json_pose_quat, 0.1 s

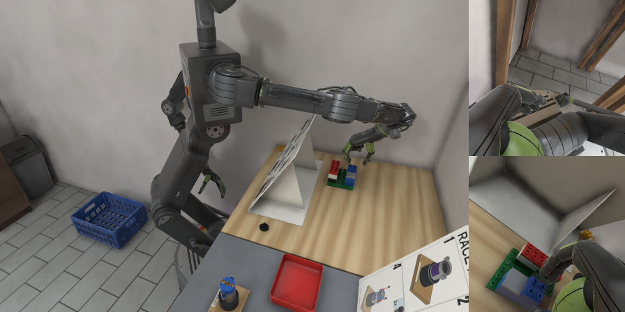R 506 -266 876, -1 0 -100, -78 63 0, 40, tips 15 19 124, 24 74 125, 7 74 125, -10 40 66, -21 39 60. L -8 111 556, -35 -70 -63, -94 27 21, 96, tips 15 12 123, 21 -106 124, 4 -106 125, -12 -107 122, -28 -104 102. Base. Camera -154 -1000 1464, 21 83 -53, 96 -27 -4
{"right": {"position": [0.506, -0.266, 0.876], "rotation": [0.002, 0.431, -0.902, -0.001], "gripper": 0.040, "thumb": [0.015, 0.019, 0.124], "index": [0.024, 0.074, 0.125], "middle": [0.007, 0.074, 0.125], "ring": [-0.010, 0.040, 0.066], "little": [-0.021, 0.039, 0.060]}, "left": {"position": [-0.008, 0.111, 0.556], "rotation": [0.395, 0.577, -0.693, 0.174], "gripper": 0.096, "thumb": [0.015, 0.012, 0.123], "index": [0.021, -0.106, 0.124], "middle": [0.004, -0.106, 0.125], "ring": [-0.012, -0.107, 0.122], "little": [-0.028, -0.104, 0.102]}, "base": [0.000, 0.000, 0.000]}

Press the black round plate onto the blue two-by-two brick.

{"right": {"position": [0.508, -0.264, 0.875], "rotation": [0.004, 0.431, -0.902, 0.000], "thumb": [0.015, 0.018, 0.124], "index": [0.024, 0.075, 0.125], "little": [-0.021, 0.040, 0.059]}, "left": {"position": [-0.007, 0.112, 0.556], "rotation": [0.396, 0.577, -0.693, 0.174], "ring": [-0.013, -0.107, 0.122]}, "base": [-0.010, -0.004, -0.031]}
